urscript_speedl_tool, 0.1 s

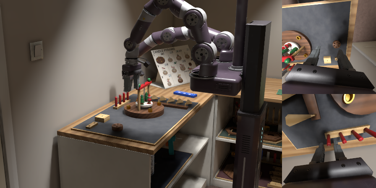R -84 632 2271, -15 99 7, -43 0 -90, 32. L -46 498 1819, 0 100 1, -65 0 -76, 57. Base. Camera 728, 0 28 96, 100 0 0

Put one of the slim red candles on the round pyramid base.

speedl(in_tool([0.004, -0.001, 0.059, 0.00, 0.00, 0.00]), a=5) # right
rq_move(168) # right
speedl(in_tool([0.000, 0.000, 0.000, 0.00, 0.00, 0.00]), a=5) # left
rq_move(101) # left
set_base([0.000, 0.000, 0.00])
